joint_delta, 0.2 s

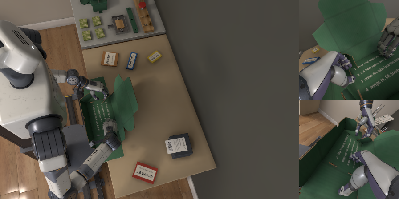R joints -13 25 -29 105 49 -58 -62, 280 -84 795, 1 3 -100, 13 99 3, 96, tips 15 -12 122, 21 106 124, 4 107 125, -13 107 121, -28 104 102. L joints -36 12 -9 112 33 -29 -11, 300 128 821, 10 -35 -93, -97 18 -17, 27, tips 15 -25 124, 21 -67 125, 4 -68 126, -13 -69 122, -27 -71 109. Torso joints 866. Base. Camera 258 -514 2268, 20 34 -92, 94 -35 8

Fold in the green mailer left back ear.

R503498496482499501493492t498505501i500501500m501488503r500500500l500500500 L504473483489448530529501t500500500i500500500m500500500r500500500l500500500 B500500500
